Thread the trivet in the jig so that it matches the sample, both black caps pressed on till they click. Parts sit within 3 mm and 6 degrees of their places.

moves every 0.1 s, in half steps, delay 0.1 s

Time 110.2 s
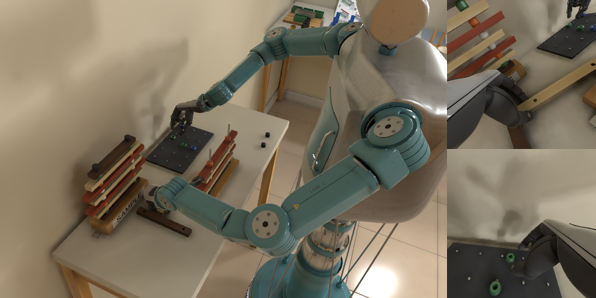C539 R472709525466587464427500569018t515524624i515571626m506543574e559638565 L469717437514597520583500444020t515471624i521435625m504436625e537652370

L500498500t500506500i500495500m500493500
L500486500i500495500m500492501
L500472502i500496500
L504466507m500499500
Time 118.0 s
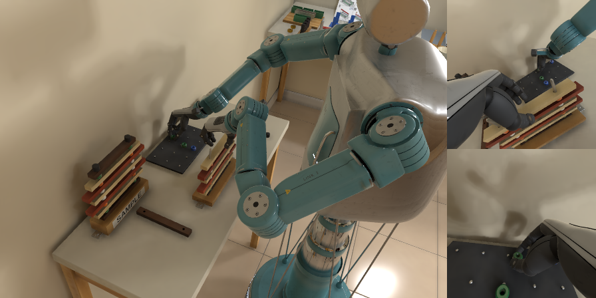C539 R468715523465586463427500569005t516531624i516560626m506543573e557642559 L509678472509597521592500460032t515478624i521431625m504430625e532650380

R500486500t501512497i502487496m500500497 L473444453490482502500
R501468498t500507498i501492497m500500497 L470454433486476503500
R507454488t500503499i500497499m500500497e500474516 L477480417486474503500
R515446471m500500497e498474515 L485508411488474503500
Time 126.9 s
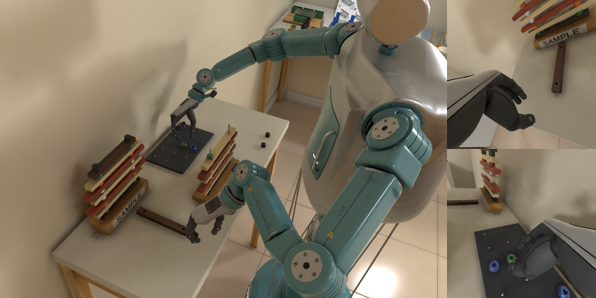C539 R478710516514587452404500471019t515523625i516571625m506544574e557638562 L501701403500600500593500537034t515478624i521429625m504429625e552647344

R500528484t500503500i500497500 L455512534500468500500
R499528490t500505500i500492500 L448514540500464500500
R500520498t500505500 L446514541499462502500e457520581
R500510500t500505500 L446512541499462502500
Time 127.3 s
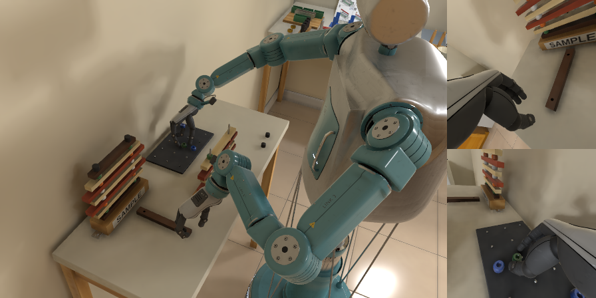C539 R478715513514587452404500471014t515527625i516566626m506544574e556641559 L492703410500600500582500557034t515478624i521429625m504429625e545653356

Rt500505500i500496500 L445512541500462500500
L445514541500464500500
Rt500504499i500496499 L444514539500464502500
Rt500511497i501489497m500500498 L446514539500464502500
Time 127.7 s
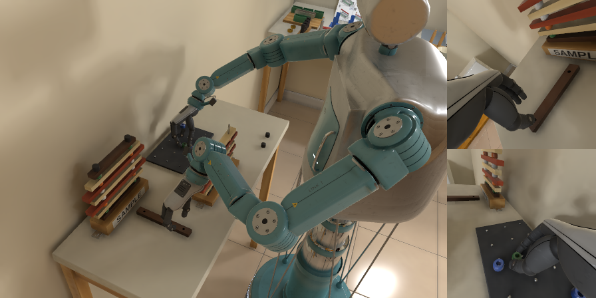C539 R478715513514587452404500471009t516529625i516562626m506544574e556641559 L481706419500600500564500577034t515478624i521429625m504429625e538655375

Rt500517495i502485495m500500497 L449514536500466500500
Rt501517495i503485495m500500497 L462510528500472500500
R500498500i502487495m500500497 L476506519500482502500
R500486498t500515495i502489496m500500497 L487504507500492502500
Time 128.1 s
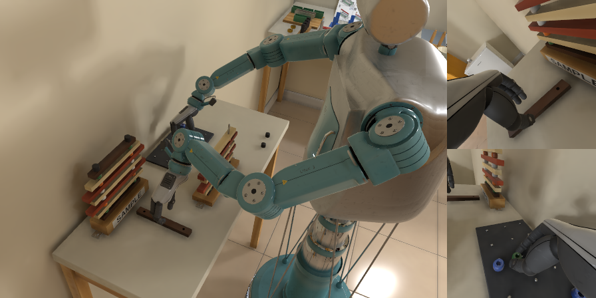C539 R478715513514587452404500471006t516530625i516559625m506544571e556641559 L472708426500600500545500589034t515478624i521429625m504429625e533653394

R501468498t500511497i501492497m500500497
R513452493500496500500t500506499i501495499m500500497
R524440488500492500500t500504499i501496499m500500497
R542430477500486498500t500506499i501495499m500500497
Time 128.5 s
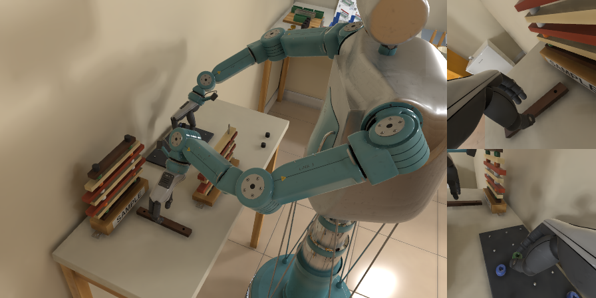C539 R480708512515587453405500470007t516531624i516560625m506544568e556637562 L470708427500600500543500590034t515478624i521429625m504429625e532652397

R556424467500482498500e523452542
R565420463500480500500i500494498e523444540
R565418465498480500500e512422532
R564418467498480499500t500505498i500495498e505412521
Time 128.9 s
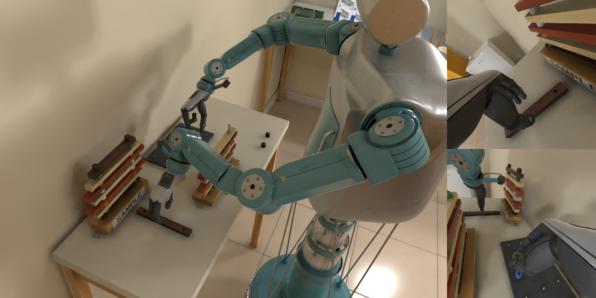C539 R492692505520587455409500458007t516531625i516560625m506544565e560626570 L470708427500600500543500590034t515478624i521429625m504429625e532652397

R561418466500480498500e508412516
R562420461500480498500m500500501e506416509
R564424459500480498500t500509498i501492498e502418500
R560430453500480500500t501514496i502487496m500501500e500420492 Le500496500
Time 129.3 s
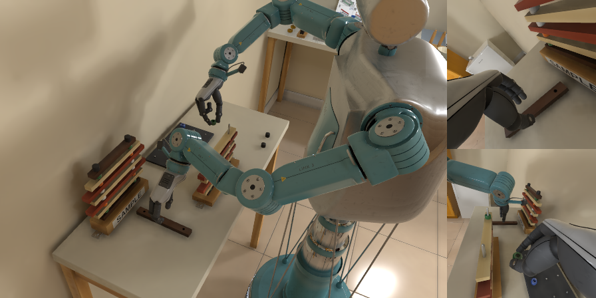C539 R505676498527587458416500446007t516531624i516560625m506544566e562608574 L470709427500600500543500590034t515478624i521429625m504429625e532653397

R556444453500482500500t502519494i504481493m500501498e497434486
R542470462500488498500i503482493e495458487
R525488477500492498500t501516495i502485494m500500498
R512500489t501510498i500491497
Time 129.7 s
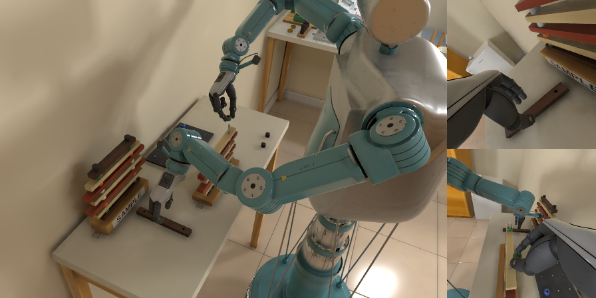C539 R516666489531587461422500437006t516532624i517559625m506545564e562594572 L470708427500600500543500590034t515478624i521429625m504429625e532652397

Rt501506499i501495499
R500500500t501506499
Rt500505499i500495499m500500501
Rt500504499i500496499m500499502
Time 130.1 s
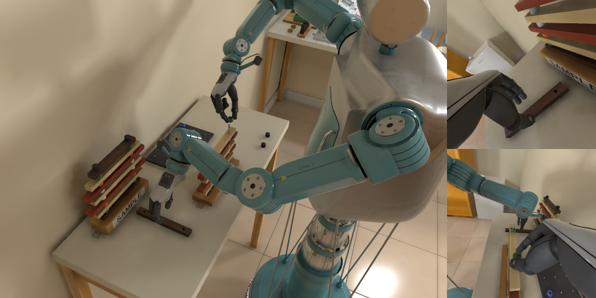C539 R517666488532587461423500436007t516531625i516560626m506545563e561593572 L470708427500600500543500590034t515478624i521429625m504429625e532652397

R498504500m500499503 L500506498
R498508499t500504499 L499516496
R497514497500502500500t500503499m500500503 L499526496
R498518499t500502499i500497499 L499534496
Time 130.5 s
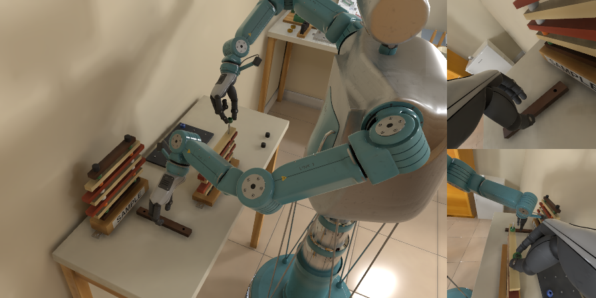C539 R516667488532586461423500437007t516531625i516561626m507544566e561594571 L470711426500600500543500590034t515478624i521429625m504429625e533652398

R500528500i500498499m500500503 L500534498t500494500i500504500m500505500
R500538500t500504499i500497499 L502526500t500490500i500510500
R500542500t500502500i500498500m500500501 L500516500t500495500m500505500
R500538500t500500501i500499500m500500499 Lt500496500i500504500m500505500
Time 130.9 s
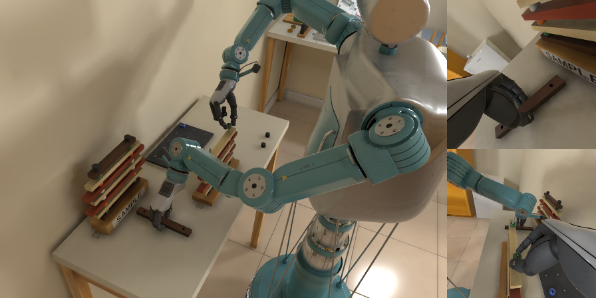C539 R516674488532586461422500437007t516530624i515561625m507544569e559597571 L470717426500600500543500590022t515472624i521435625m504433625e534654399

R500526500t500499500i500501500 L500502500t501500500m501500500
Rt500498500i500502500 Lt501492498i500504499m500502499
Rt500498500i500503500m500500499 Lt502484495i500509497m500503498
Rt500497500i500503500 Lt502480494i499513496m500506498
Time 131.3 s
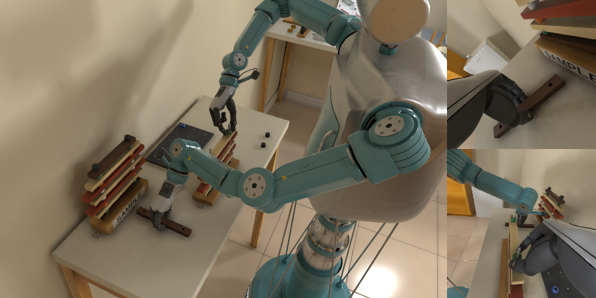C539 R516678488532586461422500437010t516528625i515562626m507544568e558600570 L470717426500600500543500590019t515470624i521437625m504435625e534654400

R495494505t500496500i500505500m500500502 Lt502482494
R486486516i500506500m500499503 Lt502482494i499514495m500506498
R481480532m500499504 L500490500
R483480548500502500500m500499503 L500474500
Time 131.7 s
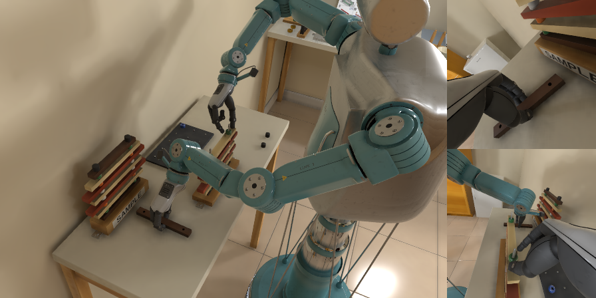C539 R514676490531587461422500437016t515525625i516568626m507543570e559600571 L470717426500600500543500590017t515468624i521437625m504436625e534654400

R500494566500508500500m500500502 L501456506498504500500
R521516583500514500500m500501502 L508444514498514499500e489488474
R545540586500518500500 L514438523500524498500
R560558573500520500500 L518436528500532500500
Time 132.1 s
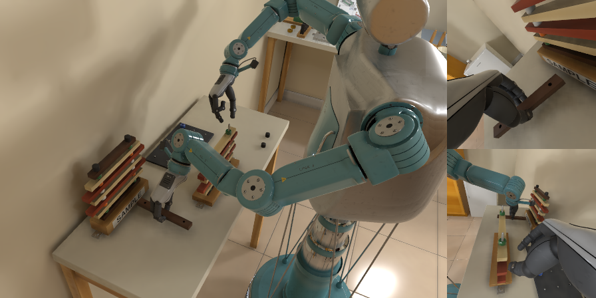C539 R516677505528587459418500443017t515524625i516570626m507543573e568602578 L471708428500600499549501587017t515469624i521437625m504436625e533653397

R570568556500520500500 L519440534500538500500
R577572544502520500500 L520444538500540500500
R580574539502520500500 L521444540500538498500
R582572539500518500500 L522444538500538498500
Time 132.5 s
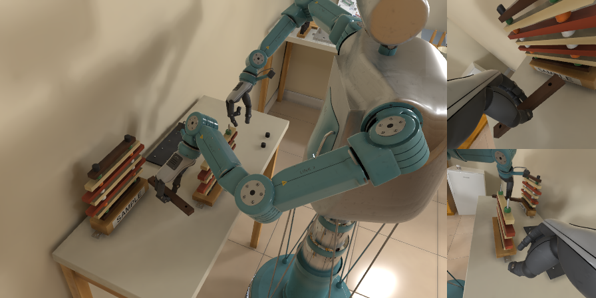C539 R531691516522587455410500456017t515524625i516570626m507543574e585608585 L476695435499600500571501571017t515469624i521437625m504436625e531651390

R575566534500516500500 L520450536500536500500
R563556529500514500500 L519458532500530500500e491482490
R554548523500512498500 L515464527501526498500
R547542521500510498500 L515464527501526498500
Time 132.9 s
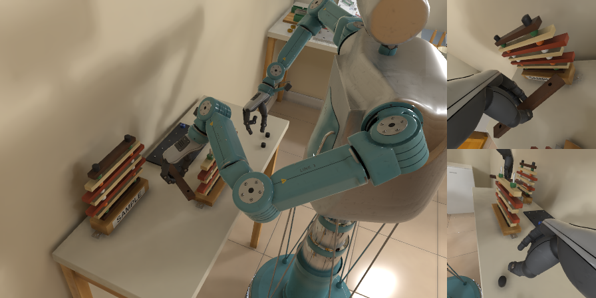C539 R545704522517587453406500466017t515524625i516570626m507544574e599614588 L480685442499600499586501552017t515469624i521437625m504436625e530648388

R537532515500508500500m499500501 L519460532500528500500t501482494m501506498
R528526513500506500500 L522458536500532500500
R517516508 L526456539500536500500
L529454542500538500500
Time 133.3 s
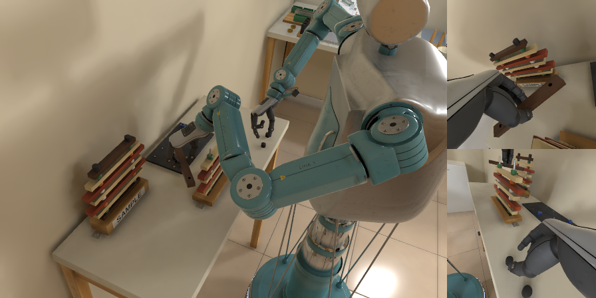C539 R552710526515586452404500472017t515524625i516570626m506543574e606617588 L484677449500600500595500532017t515469624i521437625m504436625e528644388

L534456545500538500500
L536460544500538500500
L540466543500538498500e491480506
L542472543500538498500
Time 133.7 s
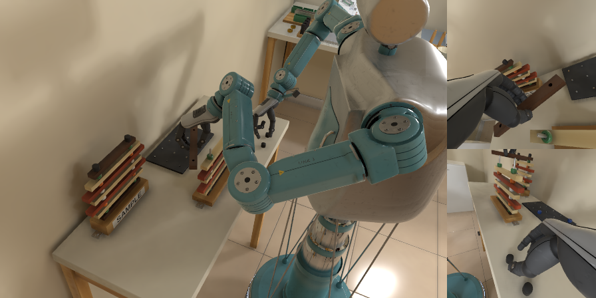C539 R553710526514586452404500472017t515524625i516570626m506543574e606618588 L491668458499600499600501504017t515469624i521437625m504436625e526641389

L546478544502540500500e491482506
L551484545502540500500e489476505
L553492544500538500500e492480508
L554500542500536498500e497492513
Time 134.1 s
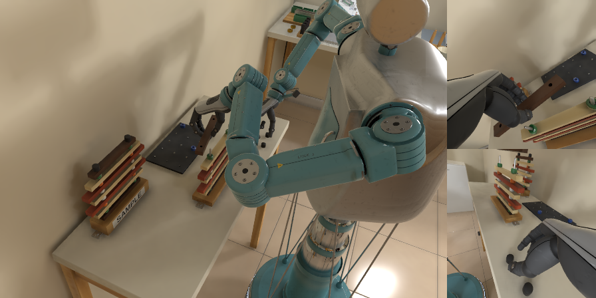C539 R553710526514586452404500471017t515524625i516570626m506543574e606618588 L502664467499600500597501476017t514469624i521437625m504436625e524637390

L543510532500526498500
L528512520502516500500
L513510509502508500500
hold
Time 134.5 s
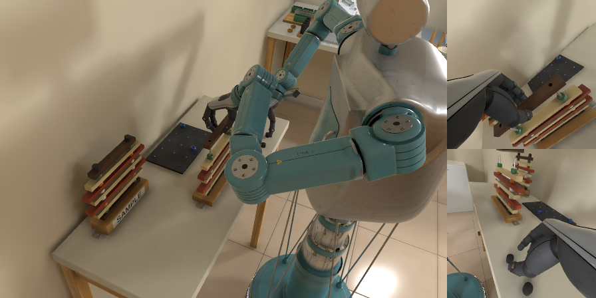C539 R553710526514586452404500471017t515524625i516570626m506543574e606618588 L510666473500600500592500460017t514469624i521437625m504436625e524637393

hold
L500500500500500500500
hold
L500502500
L501506498500498500500
L501510496498496500500
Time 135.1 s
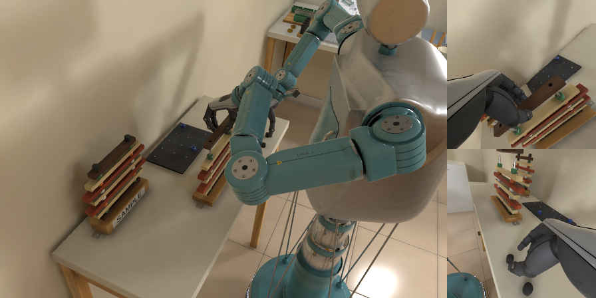C539 R553710526514586452404500471017t515524625i516570626m506543574e606618588 L510666473500600500591500459017t514469624i521437625m504436625e524637392

L501514498498496500500
L500514500
L500514500
L500512498
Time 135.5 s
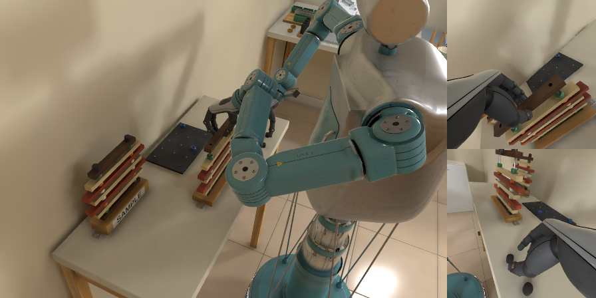C539 R553710526514586452404500471017t515524625i516570626m506543574e606618588 L510669473500600499592500461017t514469624i521437625m504436625e525638393

hold
hold
hold
R499506490502500500500 L500508500
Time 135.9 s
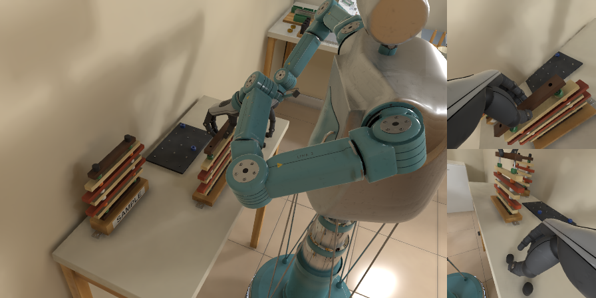C539 R553710526514586452404500471017t515524625i516570626m506543574e606618588 L510670472500600499592500461017t515469624i521437625m504436625e525639392

R499512482 L500518500t501486496i500510497m500505498
R498520478 L500522500502498500500t500495499i500503499m500502499
R500528484500500502500 L500520502t500501500i500499500m500499500
R502522491 Lt500501500
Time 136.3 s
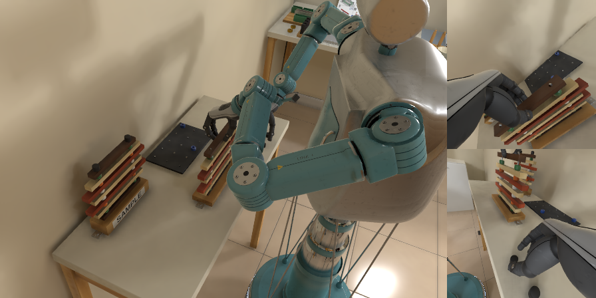C539 R552714522515587452404500471017t515524625i516570626m506543574e604620588 L510673473500600500592500462018t514470624i521437625m504436625e526641392

L500504500t500501500i500498500m500498500
Lt500502500i500498500m500497500
Lt500506500i500494500m500494500
Lt501506500
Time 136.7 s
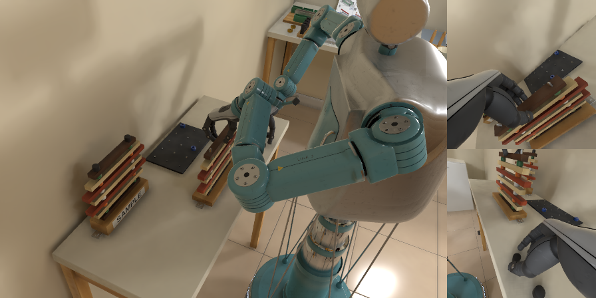C539 R553715521514587452404500471017t515524625i516570626m506543574e604623587 L510675473500600500593500462023t514472624i521434625m504433625e526642391

hold
Li500498500
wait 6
Rt500502500i500498500
R500504500t500506500i500494500e489498499
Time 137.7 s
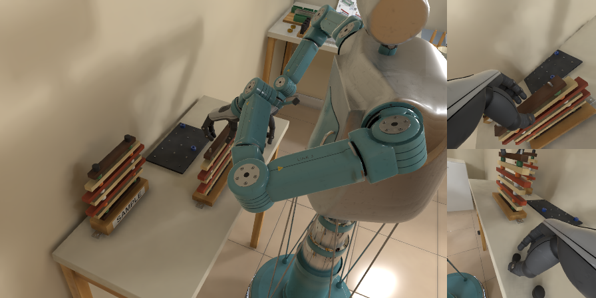C539 R552715522514587452404500471017t515524625i516570626m506543574e604623587 L510674473500600500593500462033t515477624i521429625m504429625e526642391

R500512500t500506500e487502499
R500512500t500506500i500494500e487506499
R502508500t500505500i500494500e502506500
Rt500504499i500495499e492498500 L502490500
